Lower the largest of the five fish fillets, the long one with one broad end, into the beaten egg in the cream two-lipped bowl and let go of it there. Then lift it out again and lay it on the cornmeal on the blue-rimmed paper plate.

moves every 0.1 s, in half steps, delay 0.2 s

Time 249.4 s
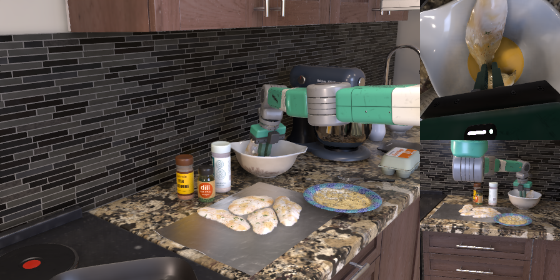C516 R542614603488597523589500545010e571548506

hold
hold
hold
hold
hold
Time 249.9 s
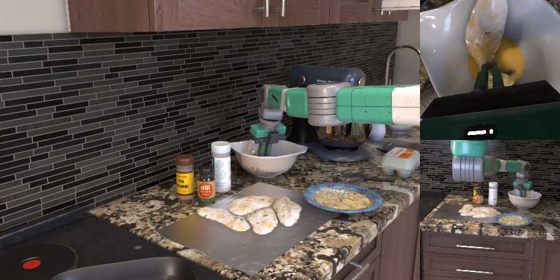C516 R542614603488597523589500545010e571548506

hold
hold
hold
hold
hold
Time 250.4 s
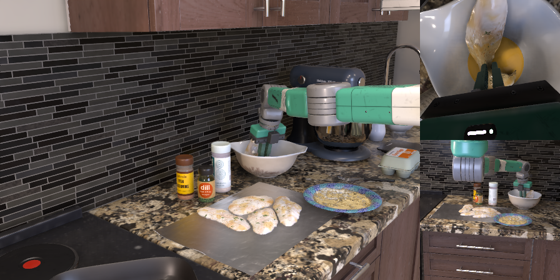C516 R542614603488597523589500545010e571548506

hold
hold
hold
hold
hold
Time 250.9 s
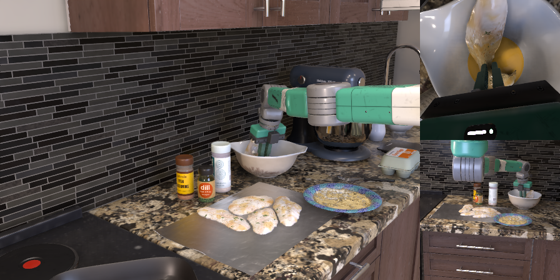C516 R542614603488597523589500545010e571548506

hold
hold
hold
hold
hold
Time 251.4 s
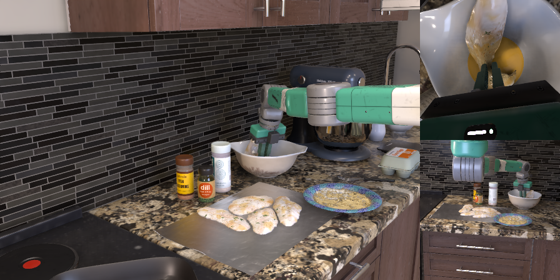C516 R542614603488597523589500545010e571548506

hold
hold
hold
hold
hold
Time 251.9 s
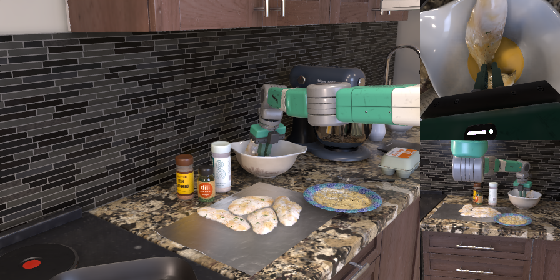C516 R542614603488597523589500545010e571548506

hold
hold
hold
hold
hold
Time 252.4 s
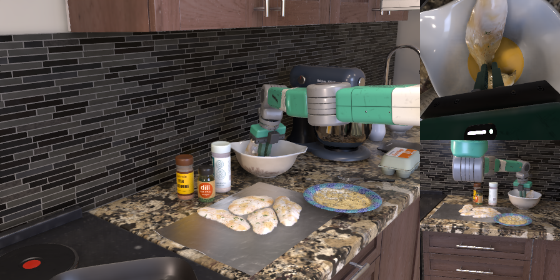C516 R542614603488597523589500545010e571548506

hold
hold
hold
R507494503
R515490503
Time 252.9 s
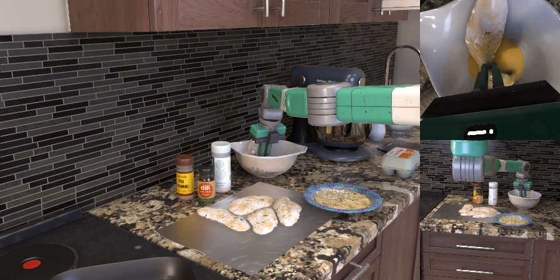C516 R542614603488597523589500545010e571548506

R519488504
R519492504500500500496
R519502502500500500497
R514512499500500500504
R507514497
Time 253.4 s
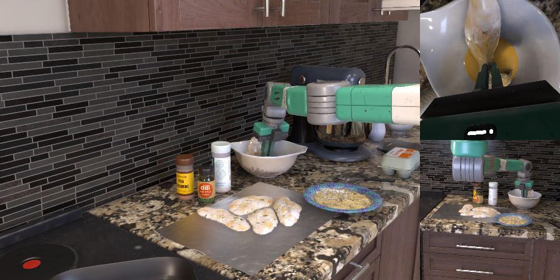C516 R546612603488597523589500545007e570547505

R504506497
hold
hold
R502506498
R504514497
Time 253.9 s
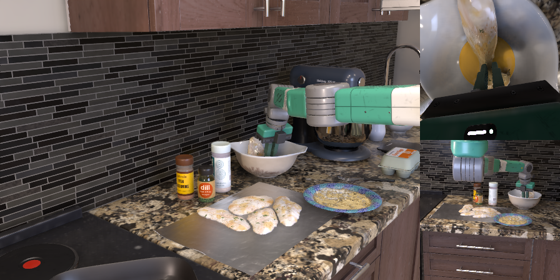C516 R548614603488597523589500545011e570548505

R503518495
R503516495500500500519
hold
hold
hold
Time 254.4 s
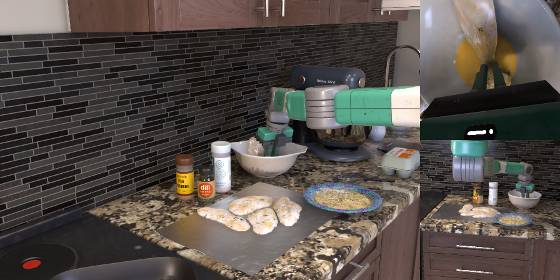C516 R548617602488597523589500545025e569550504

R500500500500500500525
hold
R500496500500500500533
R496490501
R492488502
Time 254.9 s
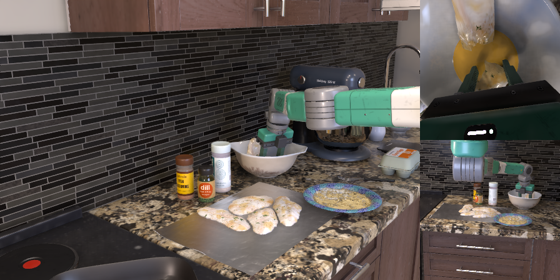C516 R548618602488597523589500545055e569550504

R492492502
hold
hold
hold
R497500494498500502509
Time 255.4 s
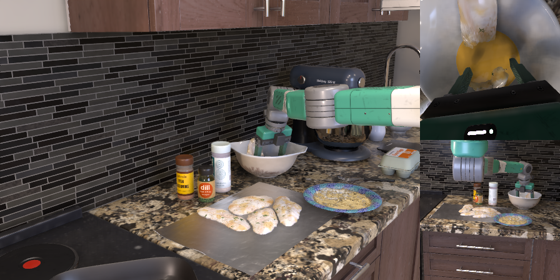C516 R547616602488597523589500545084e569549504

R492498491495500507521
R487498486494500513500
R487500486493500516503
R489506488494500511500
R497510493495500507500
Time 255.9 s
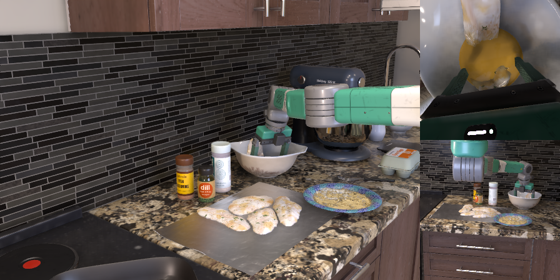C516 R546615601483596521589506545105e569548504

R499514496
R500516498500500500488
R500518502502500498500
R502516502501500496475
R502514502503500495500
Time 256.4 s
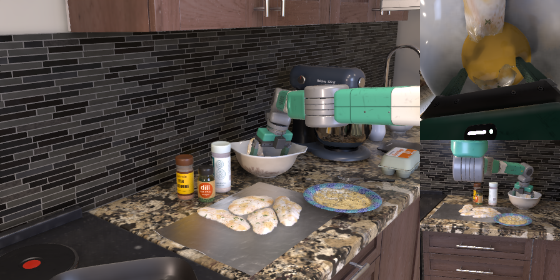C516 R544619599478596518589512545098e569550504

R502512502503500495487
R502512500503500495500
R504512501503500495490
R504512499501500496490
R504512499501500494490
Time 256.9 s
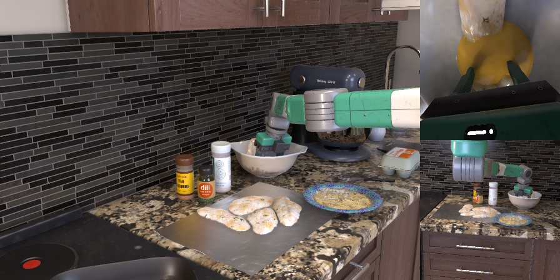C516 R545621600481596520589508545061e568552503

R506514499503500493490
R506514499503500493490
R506512499503500493490
R506512499502500491490
R506510499503500493490
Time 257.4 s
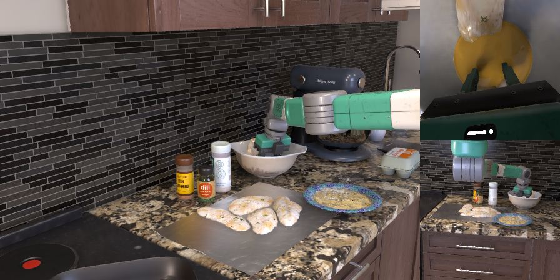C516 R545622600485596522589504545043e568553502

R504510499501500496490
R504510497500500498490
R504510497500500498490
R504508497500500498490
hold
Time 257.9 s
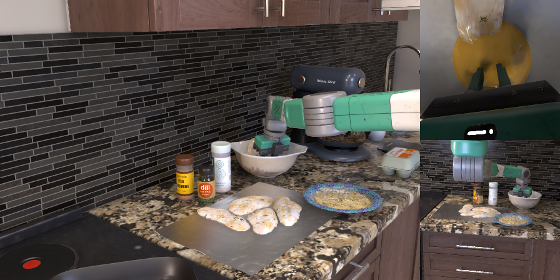C516 R545623600487596523589501545027e568553502

hold
R504510499500500498493
hold
hold
hold
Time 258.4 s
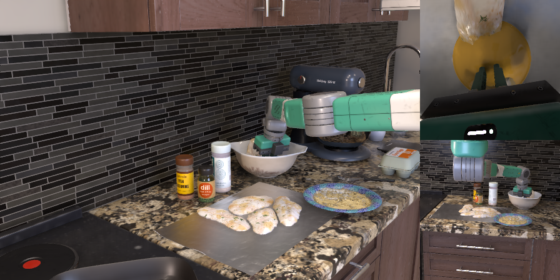C516 R545623600487597523589501546017e568553502

hold
R504506499500500498504
R504502499
R504496499
R504492499500500500492
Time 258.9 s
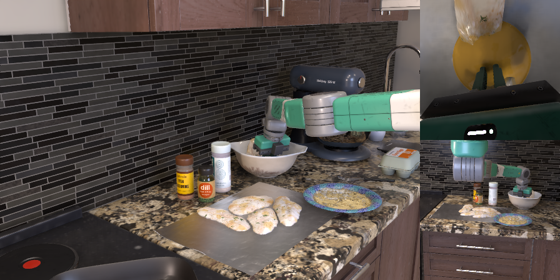C516 R545623600488597523589501546014e568553502

R502486500500500500495e496486499
R502480500
R500472500
R500468498
R500470500
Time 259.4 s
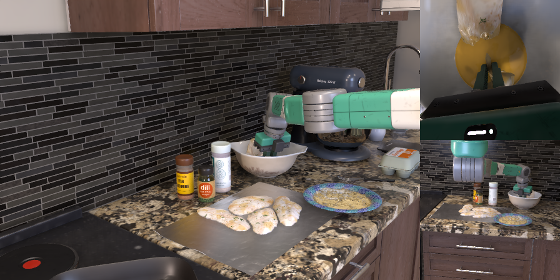C516 R546619600488597523589501546011e567550502

R500474500
hold
R500492500
hold
hold
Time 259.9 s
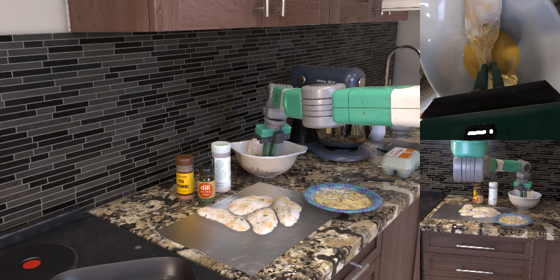C516 R546613600488597523589501546010e566548501

hold
R498492500502500500500
R498480502504500501500
R498470502505500503500
R498466502505500503500
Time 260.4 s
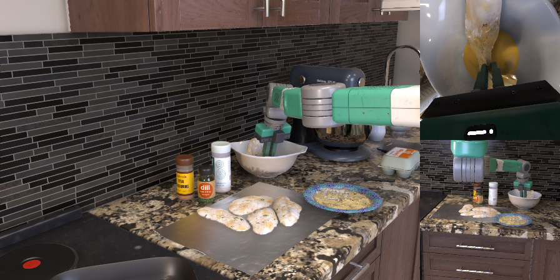C516 R546612600488596523589500546010e566547500

R498464502507500503500
R498462502507500503500
R500464502504500501500e492478489
R498468502504500501500e493476495
R498474502504500501500e494486491
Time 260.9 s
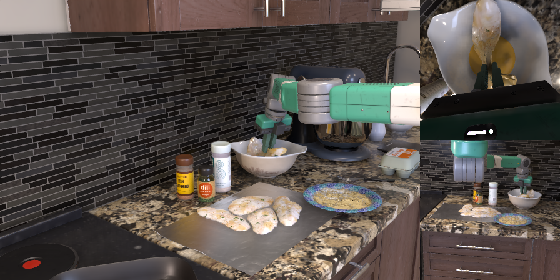C516 R546604600485595528589500546010e563544498

R500482500e495492497
R500490502502500502500
hold
hold
hold
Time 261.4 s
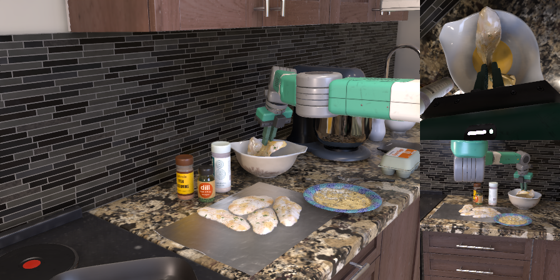C516 R545599600485594530589500546010e562541496

hold
hold
hold
hold
hold
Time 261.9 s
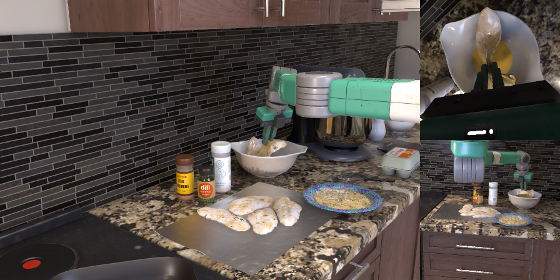C516 R545599601484594531589500546010e562541496

hold
hold
hold
R505508503
R509518506498500498500
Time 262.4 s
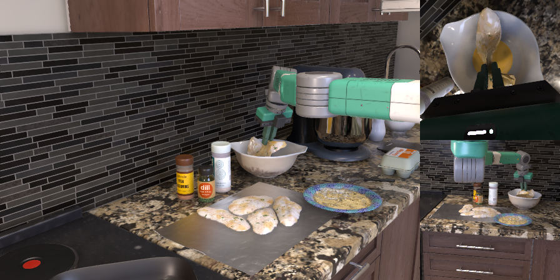C516 R545599601484594531589500546010e562541496

R514528510496500499500
R514530511496500499500
R516532511496500499500
R514532510498500498500
R511532506498500498500
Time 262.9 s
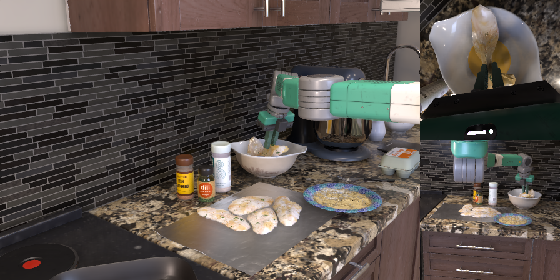C516 R548603602485595528589500546010e564543499

R506532501496500499500
R504528497496500499500
R498524492498500498500
R496524489498500498500
R496524489498500498500
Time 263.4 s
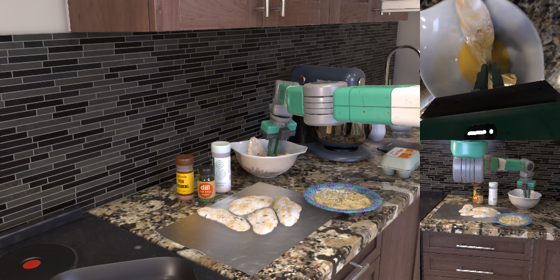C516 R550612603487596525589500546010e567548502

R496522491498500498500
R497516493498500498520
R497510494
R500504498
hold
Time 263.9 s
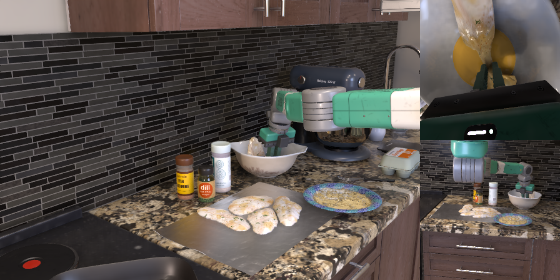C516 R549617601488597523589500545022e567550502

R500500500500500500525
R500498500
R500494500500500500535
R494486503
R491482506e505484503
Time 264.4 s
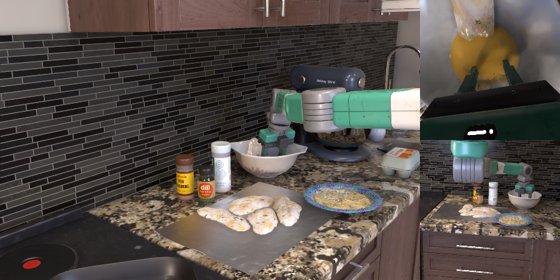C516 R549618600488597523589500546055e567551502

R491486504
R496494503
hold
hold
hold
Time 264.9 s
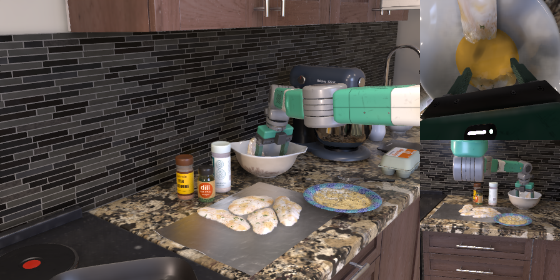C516 R548615601488597523589500545086e568548503

R491506504498500502503
R483514507497500507506
R481518510496500509500
R483520507497500507500
R489520504499500504500
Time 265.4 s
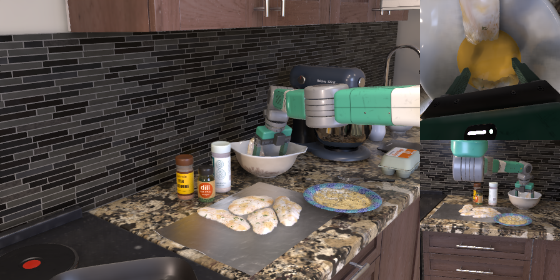C516 R546616602486597522589502545092e569549504

R496518501500500500500
R507510505504500491500
R514502510512500479500
R518500509515500471500
R520498508516500468500
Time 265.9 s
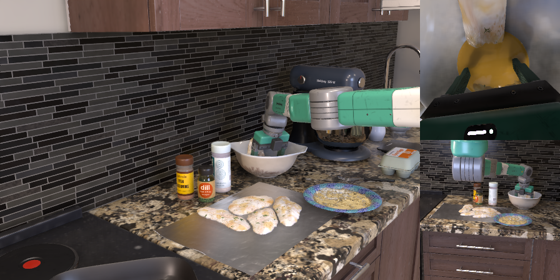C516 R545620603486597521589503545092e573551507

R523494512518500466500
R520492510516500468500
R509492504508500486500
R496494499497500507500
R487500494488500523500
